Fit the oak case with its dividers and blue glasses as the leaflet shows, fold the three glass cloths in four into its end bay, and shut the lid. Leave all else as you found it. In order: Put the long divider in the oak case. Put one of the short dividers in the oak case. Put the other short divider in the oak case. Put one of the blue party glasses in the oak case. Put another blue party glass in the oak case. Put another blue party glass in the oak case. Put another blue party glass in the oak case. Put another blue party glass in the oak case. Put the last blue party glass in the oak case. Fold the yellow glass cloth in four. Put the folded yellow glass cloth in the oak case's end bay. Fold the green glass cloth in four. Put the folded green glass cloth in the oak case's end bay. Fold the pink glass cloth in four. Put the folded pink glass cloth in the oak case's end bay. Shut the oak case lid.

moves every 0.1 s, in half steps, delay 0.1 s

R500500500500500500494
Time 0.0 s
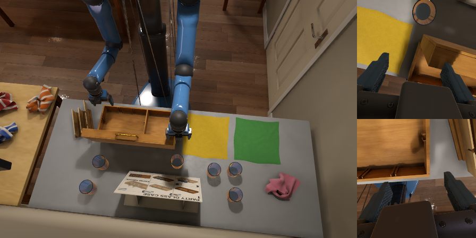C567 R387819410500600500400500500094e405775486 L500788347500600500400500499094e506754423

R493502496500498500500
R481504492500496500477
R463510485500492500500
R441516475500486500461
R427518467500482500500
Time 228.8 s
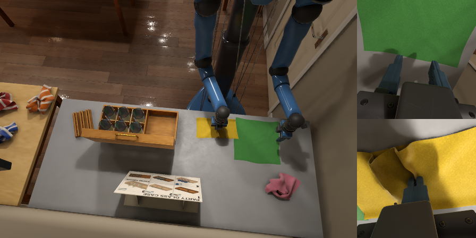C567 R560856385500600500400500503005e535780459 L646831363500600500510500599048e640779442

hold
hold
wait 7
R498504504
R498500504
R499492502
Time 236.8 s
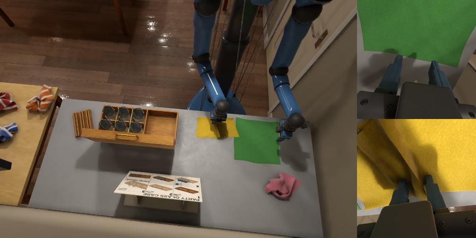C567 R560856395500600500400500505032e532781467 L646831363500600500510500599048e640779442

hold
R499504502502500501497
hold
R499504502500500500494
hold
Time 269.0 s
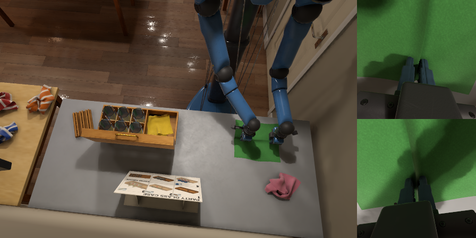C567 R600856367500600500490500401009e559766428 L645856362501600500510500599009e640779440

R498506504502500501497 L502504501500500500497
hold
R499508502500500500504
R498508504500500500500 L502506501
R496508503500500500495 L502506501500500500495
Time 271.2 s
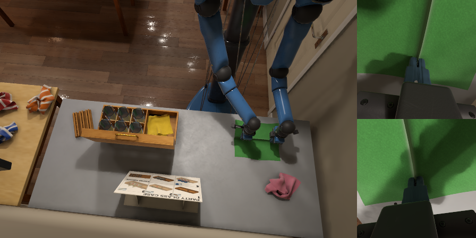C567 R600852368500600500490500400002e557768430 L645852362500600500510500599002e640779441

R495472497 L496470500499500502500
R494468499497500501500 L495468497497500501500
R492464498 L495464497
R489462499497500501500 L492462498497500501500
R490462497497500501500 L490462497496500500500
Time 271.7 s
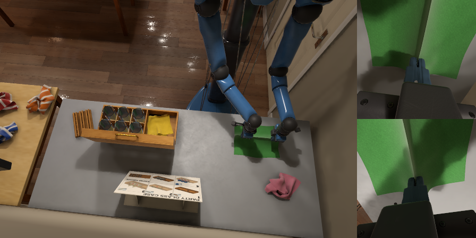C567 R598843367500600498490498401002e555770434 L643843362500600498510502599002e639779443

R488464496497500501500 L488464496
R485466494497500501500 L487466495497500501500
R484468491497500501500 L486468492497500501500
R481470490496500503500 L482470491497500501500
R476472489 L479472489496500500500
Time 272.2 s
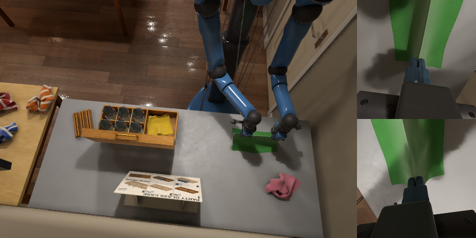C567 R594833365499600495490495401002e552772436 L639833360499600495510505599002e639779443

R474474488497500501500 L475474487
R474476486497500501500 L475474487498500499500
R472476485497500501500 L475474484497500501500
R472476485497500501500 L475474484
R472476485497500501500 L474476486497500501500
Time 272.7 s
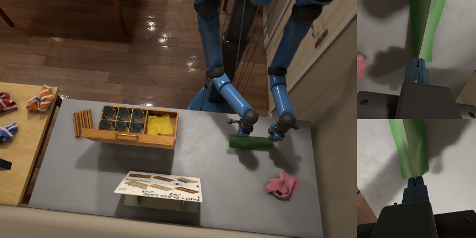C567 R587827361499600492490492401002e549772436 L632826356499600492510508599002e637779440

R471478487497500501500 L472478485496500500500
R468482487497500501500 L472482485
R466484486497500501500 L469484486
R464490487497500501500 L468490487498500499500
R463494489 L465494488
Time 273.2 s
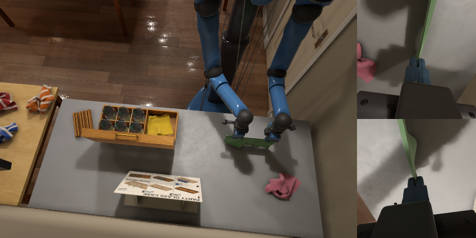C567 R578822358499599490490490401002e546773436 L624822353499599490510510599002e635778437

R463496489497500501500 L465496488497500501500
R463496489 L465498490
R462498491 L465500490497500501500
R464500492499500502500 L467500489
R468500492496500503500 L471500491498500499500
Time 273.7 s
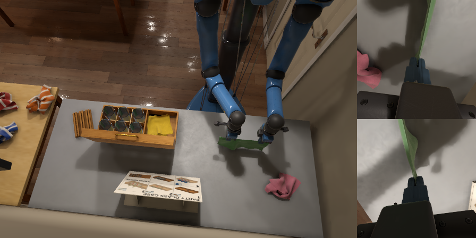C567 R568821355499599488490488401002e543774436 L614821350498599488510512599002e633777434

R473498492 L474498493
R476498494 L479498493498500499500
R480498496 L482500495
R483500498 L485500494
R486500497 L488500496498500499500
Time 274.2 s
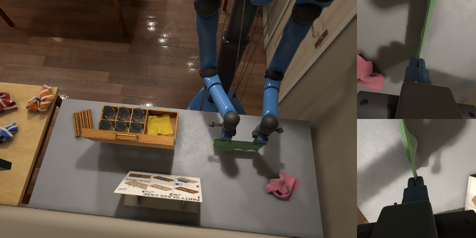C567 R562821353499599487490487401002e541774437 L607821348499599487510513599002e630776432

L495500497
R496498498 L498502499
hold
R497500501
hold
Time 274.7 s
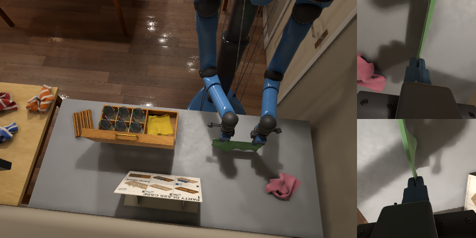C567 R561821353499599487490487401002e540774437 L606821348499599487510513599002e630776432

L502500501
hold
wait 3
R501502503497500501500 L504502502
R500504504 L503506504497498501500
R502506505497500501500 L503508506
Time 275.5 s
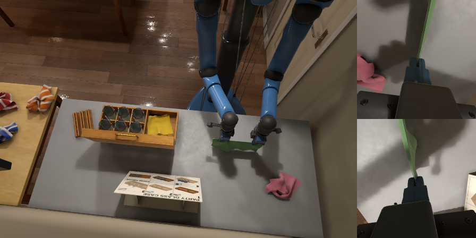C567 R561822353499599486490486401002e540775438 L606821348499599486510514599002e630776432

R501506507496502500500 L502508508496500500500
R501510510495502502500 L504510509
R502512513495500502500 L504512514494500499500
R501512514495500502500 L504514514494500499500
R501514519493500501500 L503516515493500501500
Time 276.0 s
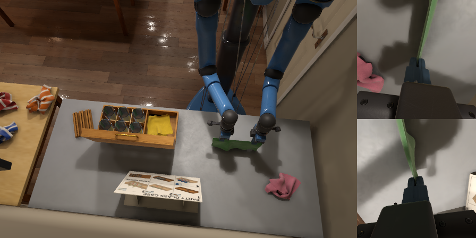C567 R561824355498598482490482402002e539776443 L607824351498598482510518598002e632778438

R500516521493500501500 L505516521493500501500
R501516523493500501500 L505516525491500500500
R503516524493500501500 L505516525491500500500
R504514527492500502500 L505516528494500499500
R503514529492500502500 L505514528494500499500
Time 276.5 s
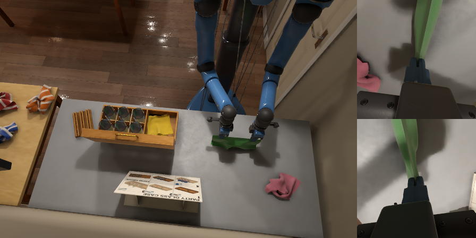C567 R562828361497597476490476404002e537779452 L607828357497597476510525596002e635780448

R503514529493500501500 L505514528493500501500
R503514529493500501500 L504514527493500501500
R503514529493500501500 L504516527493500501500
R501516528493500501500 L505518528493500501500
R502518526493500501500 L505518528494500499500
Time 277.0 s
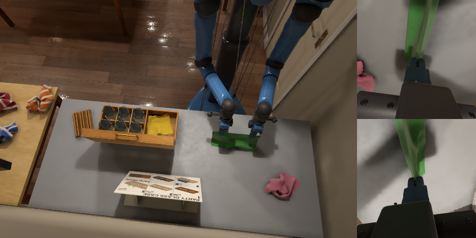C567 R562832369497595469490469405002e534780462 L608832364496595470510531595002e638781458

R503518524493500501500 L505518525494500499500
R503520524495500502500 L505520525493500501500
R502520526495500502500 L505522525493498501500
R502520526493500501500 L505520525494498499500
R503520524 L505520525494500499500
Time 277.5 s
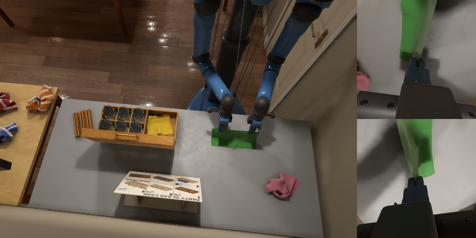C567 R563838376496593464491464407002e531781470 L609837371496593464509536593002e642780467

R500520525496500500500 L503520524493500501500
R502520526493500501500 L503522524
R503520524493500501500 L505522525496500500500
R503520524495500502500 L505522525494500499500
R502520526496500500500 L505520525493500501500
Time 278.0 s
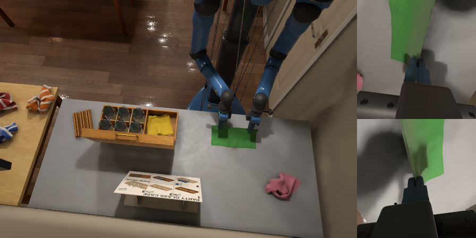C567 R564843382496591459491458410002e527780476 L609843378496591459509541591002e646779474

R502520526496500500500 L505520525493500501500
R503520524493500501500 L503520524
R500520525 L503520524496500500500
R501518523496500500500 L504518522496500500500
R502518522496500500500 L504518522496502500500
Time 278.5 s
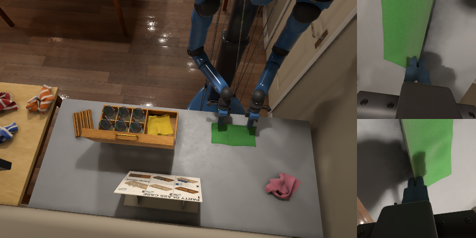C567 R565848389495589454491454412002e523780481 L610848384496589454508546588002e650777480

R500516521495500502500 L503516520496500500500
R502514517 L504514518496500500500
R500512516497500501500 L503512515
R500510513 L502510513497500501500
R501508510 L501508510
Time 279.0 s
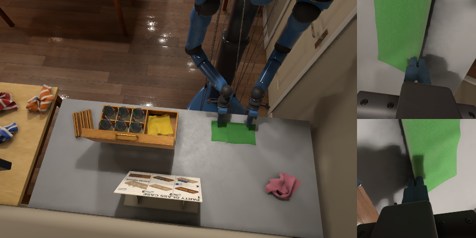C567 R565852393495587451491451413002e520779483 L610852389495587451509549587002e653776483

R501506507 L502508508498500499500
R499504506497500501500
R500504504 L501502503
hold
hold
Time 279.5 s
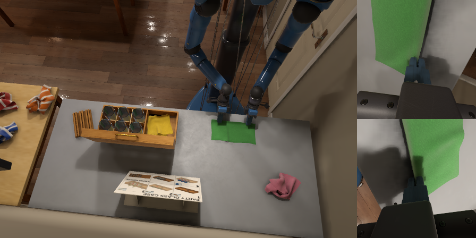C567 R565854395495586450491450414002e520779483 L611854390495587451509550586002e654776483

hold
R500500500500500500524 L503500499500498500524
hold
hold
hold
hold
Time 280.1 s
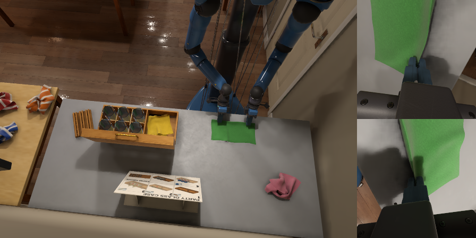C567 R565854395495586450491450414013e520779483 L611854390495587451508550586019e654776483

R500498500
hold
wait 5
R500496500 L499496502
R501492503 L500492504
R501486507 L501486507
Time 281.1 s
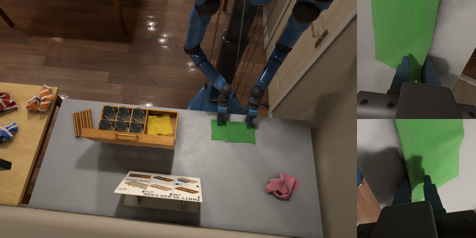C567 R565853395495586450491450414026e519779483 L611853390495587450508550586026e654776484

R501480512 L501482512
R500474516 L501474514
R502470517501502498500 L503468515
R506470514504506497500 L506464514501496503500
R506472510505510496504 L510464510503492504500
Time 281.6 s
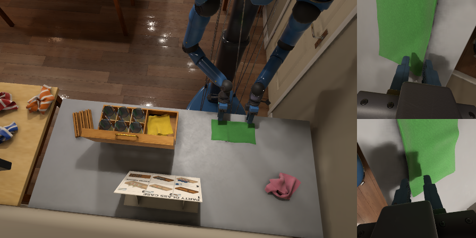C567 R566847399495587450490450414026e516778485 L611846394495587451508550586026e658774487

R510476503507516492500 L517462498505486507500
R512484495510524490507 L523464487508478511503
R515486490511528488500 L526466482509474512500
R516488488509528487510 L527466480509474512504
R515488490510528485500 L527468476509472512500
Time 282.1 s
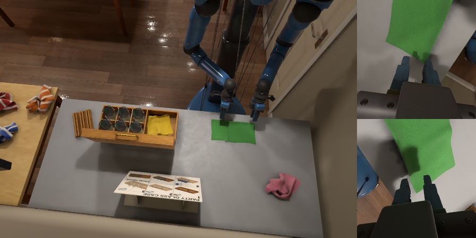C567 R569841398494591458469459415037e520779482 L617836392496589456488544589028e652774490

R515488490512528486503 L525472470509472514500
R515488490511528488500 L525478466507470513500
R515490490511528488500 L524486460503470511500
R516496491510530490500 L521490457503470511500
R515502492509530491504 L521490457503470511503
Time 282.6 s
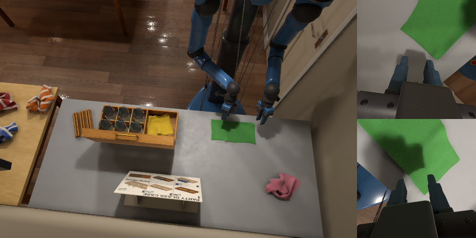C567 R573838395496595469442473423039e526780475 L623830383496592460459535584030e644777483

R514506494508530493500 L521490457502470513500
R514508494507532495500 L520492459502470513504
R514508494507532495500 L521490457501472510500
R514508494508532493504 L521490457503472511500
R514510496510532494500 L523490458503470511500
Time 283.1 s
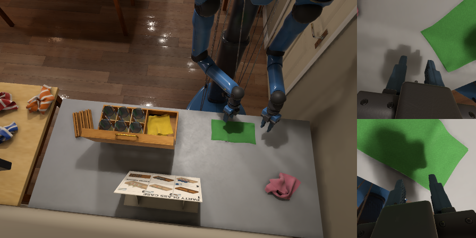C567 R577840394494597478420482443048e532781469 L629828371497592462433527570034e640780471

R514510494509530496500 L523490458503470511500
R516508495507530495500 L520490459502470513500
R516508495508532493504 L520490459502470513503
R514508494508532493500 L521490457501470510500
R515508497507530495500 L521490457501470510504
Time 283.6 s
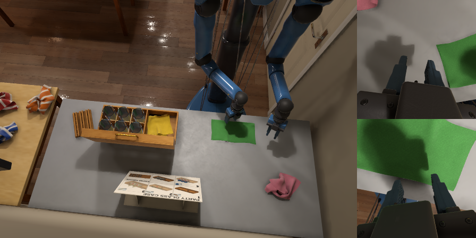C567 R581843392495599488405491469051e536780462 L635825359497593464414516548034e639781458

R516508495507530495500 L520490459502472513500
R514508494508530493503 L519490460502472513500
R512506495507528495500 L517492464501474510500
R513506498506524497500 L515492467502478508500
R511506497505520496500 L512492473501482507500
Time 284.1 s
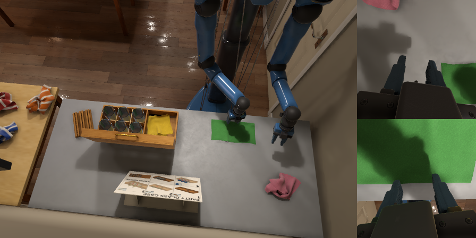C567 R585845391497600496400497496054e540779457 L640823348497594465403506524038e639780447

R508504498505516496500 L511494476502484505500
R508502498504514497500 L509496482502486505500
R505502498503510499500 L508496486501490503503
R503502499501506498500 L505496491499494502500
R503500499501504498500 L503498495499496502500
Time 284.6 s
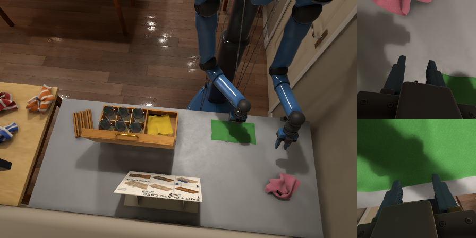C567 R587847390499600500400499509054e541779455 L643822342497594466401501511038e640779441

R502500501
hold
hold
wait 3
R499508502
R499518502
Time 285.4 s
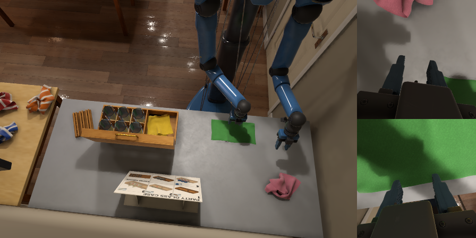C567 R587847390500600500401500510054e541779455 L643822342497594465400500510041e640779441

R499526502
R499530502
R499526502
R499520502
R499510502
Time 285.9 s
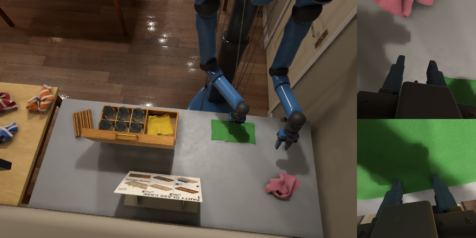C567 R587854390500600501401500510054e542779454 L643822342497594465400500510041e640779441

R500504500
hold
hold
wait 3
R500502500
R500504500
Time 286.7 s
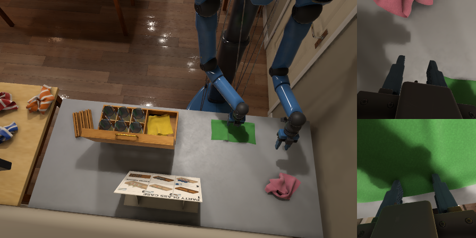C567 R587855390500600500401500510054e542779454 L643822342497594465400500510041e640779441

hold
R500502500
R500504500
hold
R499500502500500500497
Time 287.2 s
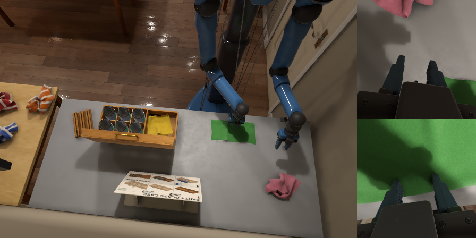C567 R587856390500600500401500510054e542779454 L643822342497594465400500510041e640779441

R499502502
hold
R500504500
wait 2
R500502500500500500497
hold
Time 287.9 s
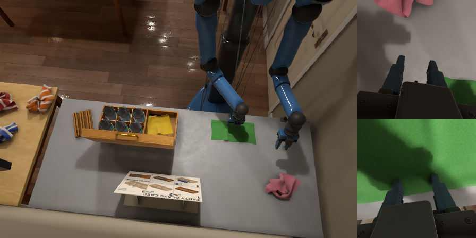C567 R587856390500600500401500510049e542779454 L643822342497594465400500510041e640779441

R499504502500500500497
hold
R499504502500500500497
hold
R499504502500500500497
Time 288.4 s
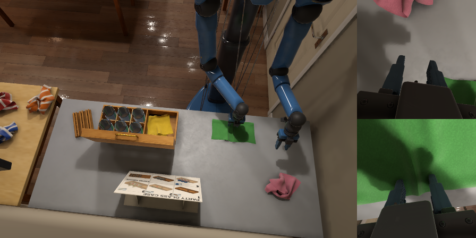C567 R587856390500600500401500510044e542779454 L643822342497594465400500510041e640779441

hold
R499504502500500500495
hold
R499504502500500500496
hold
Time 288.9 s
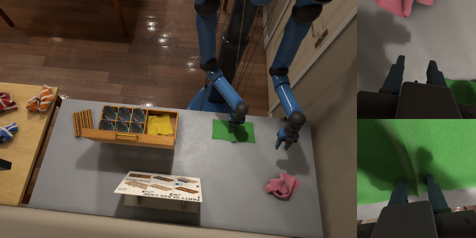C567 R587856391500600500401500510033e542779454 L643822342497594465400500510041e640779441

R499502502502500501496
R501504503
R501504503500500500497
R499504502500500500490
R499504502500500500497
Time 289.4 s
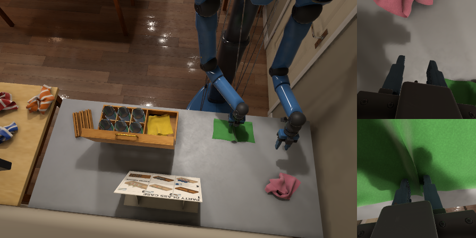C567 R587856391500600500401500510021e542779454 L643822342497594465400500510041e640779441

R499504502500500500505
hold
R499502502
R499502502500500500496
R499504502
